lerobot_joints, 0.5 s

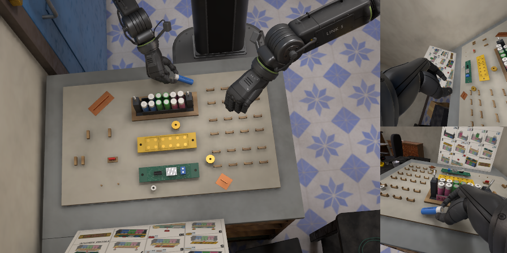R joints -28 35 -15 115 23 -29 48, 346 -179 54, 9 55 -83, 99 -17 0, 6, tips 13 25 104, 13 52 105, 6 36 59, -8 34 52, -18 33 47. L joints 77 32 -90 101 57 -40 20, 542 -19 282, 19 -11 -98, -52 83 -20, 11, tips 12 -23 105, 13 -56 106, 5 -37 62, -8 -34 55, -18 -33 50. Torso joints 925. Base. Camera 960 -101 1364, -32 -3 -95, 7 100 -6
{"right_j1.pos": -27.7, "right_j2.pos": 35.3, "right_j3.pos": -14.9, "right_j4.pos": 114.8, "right_j5.pos": 22.5, "right_j6.pos": -28.6, "right_j7.pos": 47.9, "right_grip.pos": 8, "right_thumb_x.pos": 13.4, "right_thumb_y.pos": 25.3, "right_thumb_z.pos": 104.4, "right_index_x.pos": 13.1, "right_index_y.pos": 51.5, "right_index_z.pos": 105.4, "right_middle_x.pos": 5.8, "right_middle_y.pos": 36.4, "right_middle_z.pos": 58.7, "right_ring_x.pos": -8.4, "right_ring_y.pos": 34.4, "right_ring_z.pos": 52.2, "right_little_x.pos": -18.0, "right_little_y.pos": 33.0, "right_little_z.pos": 47.1, "left_j1.pos": 77.3, "left_j2.pos": 32.4, "left_j3.pos": -89.8, "left_j4.pos": 101.4, "left_j5.pos": 57.4, "left_j6.pos": -40.1, "left_j7.pos": 20.4, "left_grip.pos": 14, "left_thumb_x.pos": 12.5, "left_thumb_y.pos": -22.8, "left_thumb_z.pos": 104.8, "left_index_x.pos": 13.0, "left_index_y.pos": -56.1, "left_index_z.pos": 105.7, "left_middle_x.pos": 5.4, "left_middle_y.pos": -36.6, "left_middle_z.pos": 62.0, "left_ring_x.pos": -8.0, "left_ring_y.pos": -34.1, "left_ring_z.pos": 55.5, "left_little_x.pos": -17.7, "left_little_y.pos": -33.0, "left_little_z.pos": 50.2, "t1.pos": 924.6, "forward.pos": 0.0, "left.pos": 0.0, "turn_left.pos": 0.0}

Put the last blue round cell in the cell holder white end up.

{"right_j1.pos": -24.7, "right_j2.pos": 40.3, "right_j3.pos": -14.1, "right_j4.pos": 125.9, "right_j5.pos": 19.1, "right_j6.pos": -45.8, "right_j7.pos": 46.7, "right_grip.pos": 0, "right_thumb_x.pos": 14.7, "right_thumb_y.pos": 35.5, "right_thumb_z.pos": 101.2, "right_index_x.pos": 14.9, "right_index_y.pos": 41.4, "right_index_z.pos": 102.3, "right_middle_x.pos": 5.8, "right_middle_y.pos": 36.4, "right_middle_z.pos": 54.2, "right_ring_x.pos": -8.1, "right_ring_y.pos": 34.1, "right_ring_z.pos": 49.2, "right_little_x.pos": -17.6, "right_little_y.pos": 33.8, "right_little_z.pos": 43.3, "left_j1.pos": 77.3, "left_j2.pos": 32.4, "left_j3.pos": -89.8, "left_j4.pos": 101.3, "left_j5.pos": 57.4, "left_j6.pos": -40.1, "left_j7.pos": 20.3, "left_grip.pos": 14, "left_thumb_x.pos": 12.4, "left_thumb_y.pos": -22.7, "left_thumb_z.pos": 104.8, "left_index_x.pos": 12.9, "left_index_y.pos": -56.0, "left_index_z.pos": 105.7, "left_middle_x.pos": 5.4, "left_middle_y.pos": -36.5, "left_middle_z.pos": 62.0, "left_ring_x.pos": -8.0, "left_ring_y.pos": -34.2, "left_ring_z.pos": 55.6, "left_little_x.pos": -17.5, "left_little_y.pos": -33.0, "left_little_z.pos": 50.2, "t1.pos": 924.6, "forward.pos": 0.0, "left.pos": -0.1, "turn_left.pos": 0.0}
